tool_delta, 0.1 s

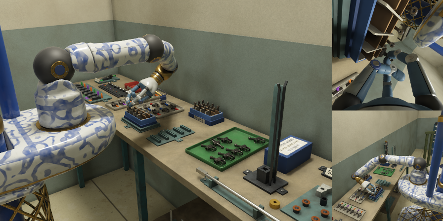R -171 462 1255, -70 54 -47, -46 -84 -30, 15, tips 0 28 101, 9 3 143, -9 3 144. Base. Camera 539, -1 37 93, 100 4 0

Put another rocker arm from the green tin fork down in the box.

R500495503500500500485t500500500i496499498m504499498 B500500500
